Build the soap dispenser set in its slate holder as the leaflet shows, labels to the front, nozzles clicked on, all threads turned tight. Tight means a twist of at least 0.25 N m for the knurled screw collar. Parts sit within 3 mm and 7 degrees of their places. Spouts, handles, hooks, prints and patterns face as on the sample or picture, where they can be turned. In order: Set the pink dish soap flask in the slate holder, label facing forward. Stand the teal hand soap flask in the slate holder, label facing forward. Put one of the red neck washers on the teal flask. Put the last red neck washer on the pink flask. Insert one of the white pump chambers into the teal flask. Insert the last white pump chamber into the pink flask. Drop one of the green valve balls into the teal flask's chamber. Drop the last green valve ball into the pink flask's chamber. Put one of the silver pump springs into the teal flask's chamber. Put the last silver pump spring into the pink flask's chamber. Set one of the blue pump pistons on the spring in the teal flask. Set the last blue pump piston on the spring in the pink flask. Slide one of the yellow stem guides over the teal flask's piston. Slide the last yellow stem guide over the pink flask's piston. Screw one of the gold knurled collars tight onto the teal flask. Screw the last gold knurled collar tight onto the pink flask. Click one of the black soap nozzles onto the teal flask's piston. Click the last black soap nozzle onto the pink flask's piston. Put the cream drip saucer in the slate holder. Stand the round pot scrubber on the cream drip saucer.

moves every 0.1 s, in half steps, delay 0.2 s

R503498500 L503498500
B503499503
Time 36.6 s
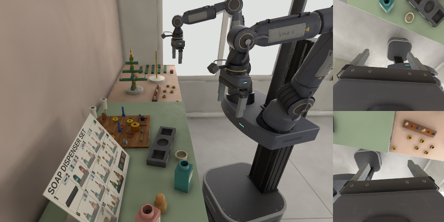C530 R517592573500600500473500596110e593515566 L555586406500600500473500596110e632514411

B513495509
R500500500 L500500500 B526491518
B538487527
B548484535
B556481540
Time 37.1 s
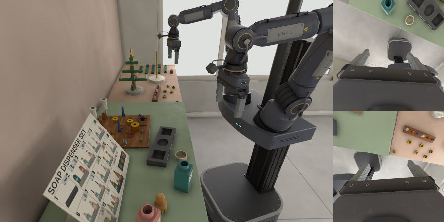C530 R508592569500600500469500595110e586515565 L551585404500600500469500595110e629514412

B561480543
B563479544
B560480543
B555481540
B548484534
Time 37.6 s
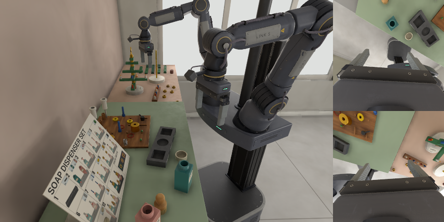C530 R466592550500600500456500590110e546515558 L533586393500600500456500590110e610514412

B539487528
B526491518
B513495510
hold
hold
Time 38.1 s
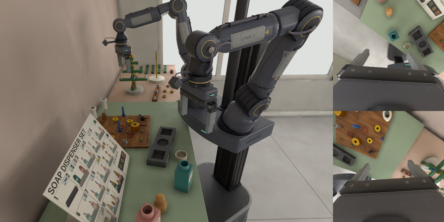C530 R440592533500600500447500585110e516515548 L522586383500600500447500585110e596514410

hold
hold
hold
hold
hold
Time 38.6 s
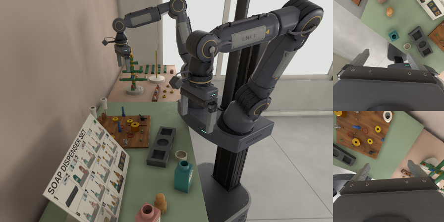C530 R440592533500600500447500585110e514515547 L522586383500600500447500585110e595514410

L498484496500502500500
L489472488500506500500
L473482469500518500500
L460504452500528500461
L452526444500534500500
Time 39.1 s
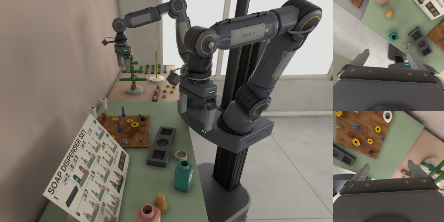C530 R440592533500600500447500585110e514515547 L520582382500600500450500586110e594514410

L452538444499536502500
L455546446499538502500
L455550449499538502500
L457554450500536500500
L457556450500538500500
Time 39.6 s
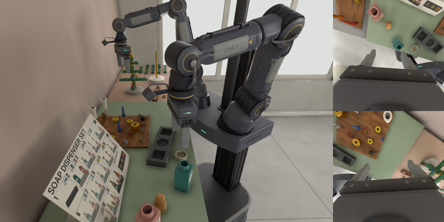C530 R440592533500600500447500585110e514515548 L508591367500600500479500598071e579518402

L460556452499538502500
L461556455499536502500
L461562455499536502500
L462562456499536502500
L464564457499538502500
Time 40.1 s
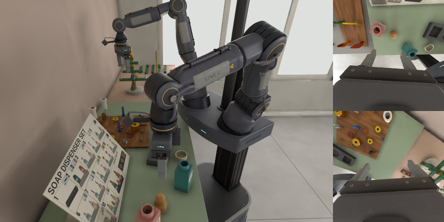C530 R440592533500600500447500585110e514515548 L496606355500600500513499599071e564527392

L466568461499538502500
L470572466500536500500
L476570471500532500500
L485558482499522502500
L494540491499510502500
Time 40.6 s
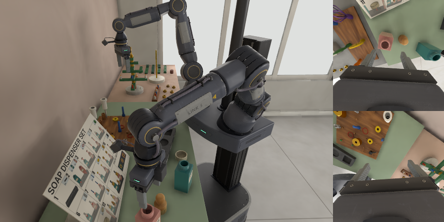C530 R440592533500600500447500585110e514515548 L487624345500600501544499590071e553541383

L498520499
hold
hold
hold
hold
hold
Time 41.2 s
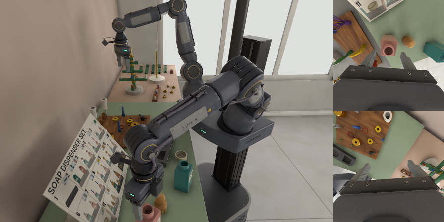C530 R440592533500600500447500585110e515515548 L485631343500600500551500586071e550547380

L504498501
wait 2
L502498501
hold
L502500501
L500516503
L499536502
L500556503
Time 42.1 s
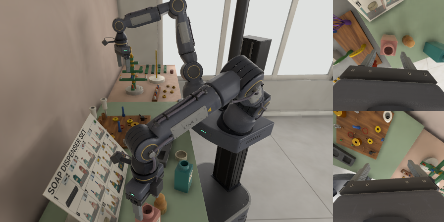C530 R440592533500600500447500585110e514515548 L485631343500600500551500586071e550547380

L502568501
L503558500
L503538500
L502518501
hold
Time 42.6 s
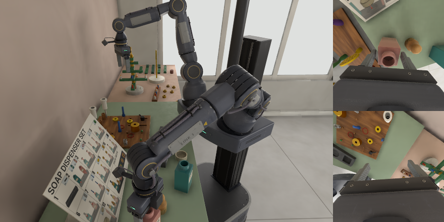C530 R440592533500600500447500585110e514515548 L485646343500600500551500586071e547552378

hold
L502496501500500500479
L502498501
hold
hold
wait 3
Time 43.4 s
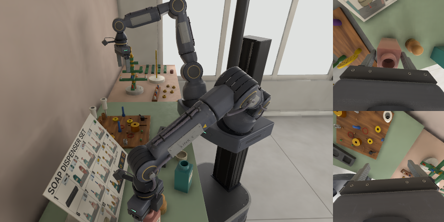C530 R440592533500600500447500585110e515515548 L485647343500600500551500586071e547554378

hold
hold
hold
L502498501500500500493
L502498501500500500504
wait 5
L502478501
L500454503
L500422510499498502500
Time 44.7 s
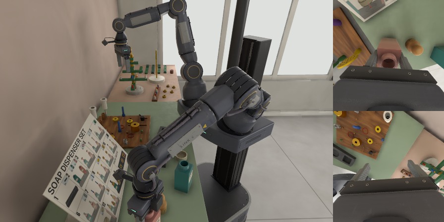C530 R440592533500600500447500585110e515515548 L485647343500600500551500586056e546554378

L504402522
L508398545500494500500
L510410569500492500500
L513426590500492500500
L513446602500494500500
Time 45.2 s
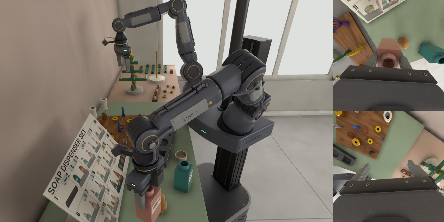C530 R440592533500600500447500585110e515515548 L486626350500600500548500588056e551543382

L513462610501492498500
L512474614501492498500
L515484614500492500500
L516490616502492501500
L515494618502492501500
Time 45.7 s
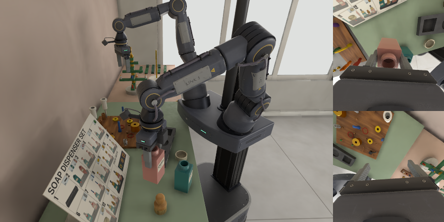C530 R440592533500600500447500585110e514515548 L489616377500600500542500591056e559528394

L514500615500494500500
L515504614500494500500
L514506615501492498500
L515510618501492498500
L514514615502492501500
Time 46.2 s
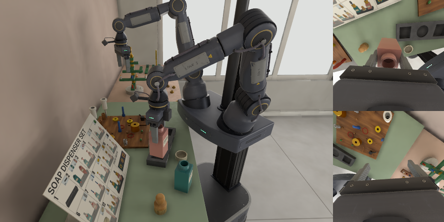C530 R440592533500600500447500585110e514515548 L493616407500600499536501593056e562521404

L516516616502492501500
L516518616500492500500
L515522611500494500500
L515526611500494500500
L515530611502492501500
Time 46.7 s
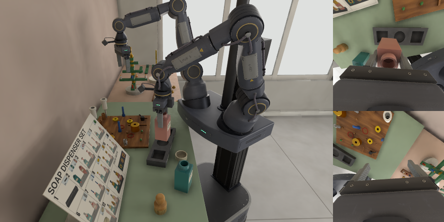C530 R440592533500600500447500585110e514515548 L496620437500600499529501596056e558518414

L515536611502492501500
L514542598500494500500
L512548587500494500500
L508544557
L506536529
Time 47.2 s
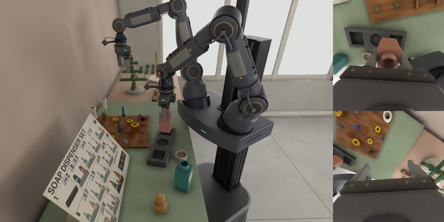C530 R440592533500600500447500585110e514515548 L500631465500600499523501597056e548520428

L503520510
L502506501
hold
hold
hold
hold
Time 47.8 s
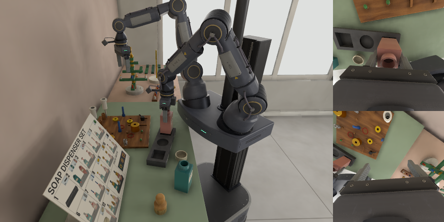C530 R440592533500600500447500585110e514515547 L500637471500600500522500598056e542523435

hold
L502498497
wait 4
L503500502
L503502502
L502506501
L501506498
